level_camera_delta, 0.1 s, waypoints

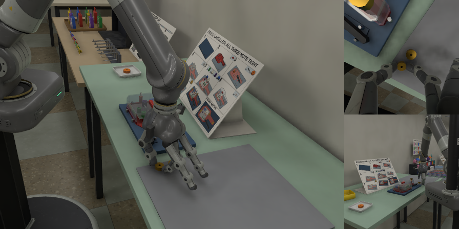R 15 563 675, 0 100 0, 82 0 -57, 21, tips 0 -23 176, 30 125 156, 0 21 178, -30 126 155. Base. Camera 1450, 5 51 86, 100 -9 0

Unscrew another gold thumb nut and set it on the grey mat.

R500500500500500500503t500497500i500500500m500503500r500500500 B500500500
